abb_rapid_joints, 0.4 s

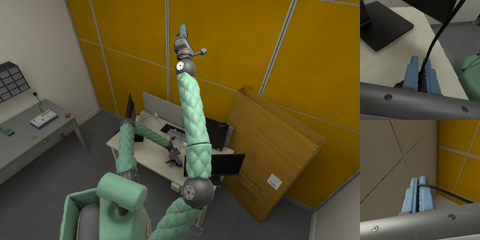R joints 145 -8 -75 57 9 -7 13, 463 483 1442, 15 84 53, 49 40 -78, 2. L joints 14 88 -61 91 -6 50 46, 522 640 120, 36 -79 -49, -92 -37 -8, 8. Torso joints 827. Camera 199 -455 1793, 20 69 -69, 97 -25 3
T_ROB_R: MoveAbsJ [145.5,-8.1,-75.4,57.1,8.6,-6.7,13.1], vmax, fine, tool0;
T_ROB_R: g_MoveTo 2.1;
T_ROB_L: MoveAbsJ [14.5,88.5,-61.2,91.1,-6.3,50.0,46.3], vmax, fine, tool0;
T_ROB_L: g_MoveTo 7.7;
Set_torso [827.2];

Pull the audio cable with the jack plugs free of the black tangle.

T_ROB_R: MoveAbsJ [145.1,-7.9,-75.1,58.0,8.3,-7.2,12.9], vmax, fine, tool0;
T_ROB_R: g_MoveTo 0.0;
T_ROB_L: MoveAbsJ [14.4,88.6,-61.2,91.2,-6.2,50.0,46.1], vmax, fine, tool0;
T_ROB_L: g_MoveTo 5.8;
